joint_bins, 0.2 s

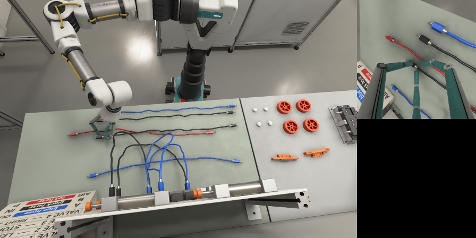R joints 106 72 -106 110 -118 86 123, 539 -438 23, 28 -39 -88, -8 90 -43, 25, tips 0 -19 199, 16 10 199, -16 9 199. Torso joints 291. Base. Camera 797 -125 904, -38 3 -93, -6 100 6

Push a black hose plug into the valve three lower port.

128 126 130 113 145 127 110 38 128 128 128 128 127 128 128 128 128 128 128 128 128
